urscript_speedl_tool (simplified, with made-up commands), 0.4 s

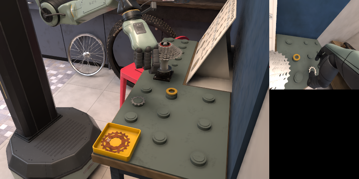R 29 420 719, 0 100 -2, 38 -2 -93, 29, tips 21 23 133, 22 89 132, 8 52 89, -13 48 80. Camera 530, -1 57 82, 100 3 0

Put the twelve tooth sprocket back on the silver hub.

speedl(in_tool([-0.096, 0.069, 0.156, -0.02, 0.02, 0.09]), a=5)
rq_move(188)
set_thumb([-0.001, 0.001, 0.001])
set_index([0.000, 0.000, 0.000])
set_middle([0.000, 0.000, 0.000])
set_ring([0.000, 0.000, 0.000])
